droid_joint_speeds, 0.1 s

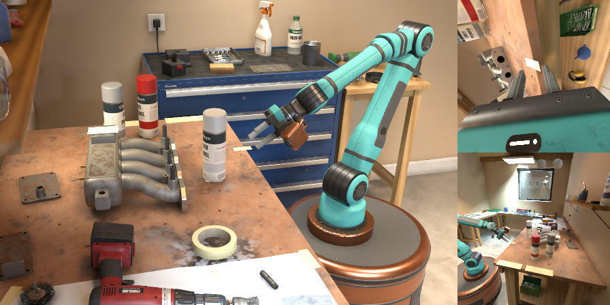R joints -29 -34 142 -45 27 -34, 453 134 905, 81 8 -58, -57 -6 -82, 36. Base. Camera 819 1645 1614, -16 -88 -44, -99 17 2

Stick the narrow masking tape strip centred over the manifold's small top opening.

[0.04, 0.08, 0.02, -0.11, -0.10, 0.10, 0.68, 0.000, 0.000, 0.00]
